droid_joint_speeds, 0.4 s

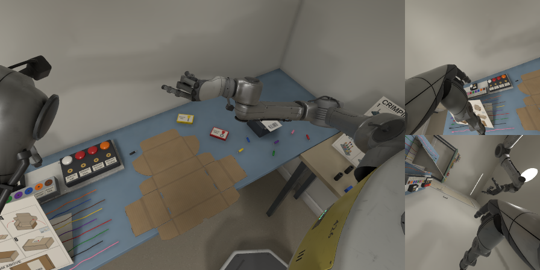R joints 29 48 -36 118 -12 -9 -11, 668 -121 454, 98 18 2, -18 94 27, 74, tips 9 -10 133, 16 112 134, 7 47 80, -10 43 71. L joints 76 69 -33 116 77 -102 57, 621 288 597, 0 0 -100, -100 0 0, 74, tips 9 10 133, 16 -112 134, 6 -47 80, -11 -44 72. Torso joints 893. Base. Camera 224 261 927, 40 -46 -79, -74 -67 2

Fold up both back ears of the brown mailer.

[-0.50, -0.32, 0.12, -0.07, 0.84, -1.03, 1.03, 0.29, 0.000, 0.000, 0.000, 0.000, 0.000, 0.000, 0.000, 0.000, 0.000, 0.000, 0.000, 0.000, 0.00, 0.00, 0.00, 0.00, 0.00, 0.00, 0.00, 0.29, 0.000, 0.000, 0.000, 0.000, 0.000, 0.000, 0.000, 0.000, 0.000, 0.000, 0.000, 0.000, 0.001, 0.000, 0.000, 0.000]
